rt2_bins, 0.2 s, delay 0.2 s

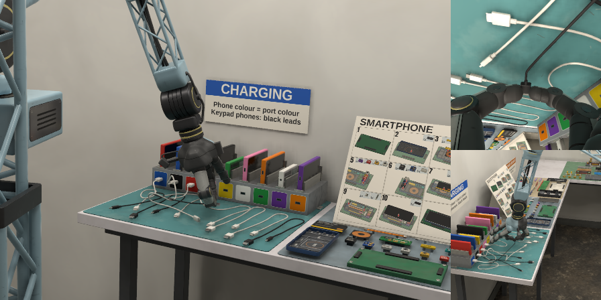R 629 -350 36, 8 -32 -94, 100 4 7, 8, tips 0 -17 159, 30 126 155, 0 14 161, -30 126 156. Camera -938 -542 495, 97 10 -20, 12 -99 5

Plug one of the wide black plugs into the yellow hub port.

0 128 128 122 128 128 128 255 128 128 128 128 128 128 128 128 128 128 128 128
